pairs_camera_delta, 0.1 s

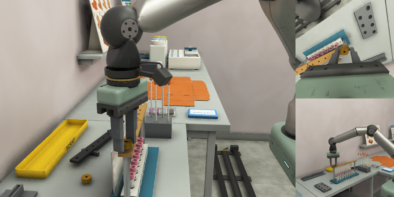R -46 86 612, 0 96 30, -48 26 -84, 36. Camera 442, 0 -95 -30

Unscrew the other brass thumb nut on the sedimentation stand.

position x=+0 y=+0 z=+0 rotation rx=+0.1 ry=+25.0 rz=+7.8
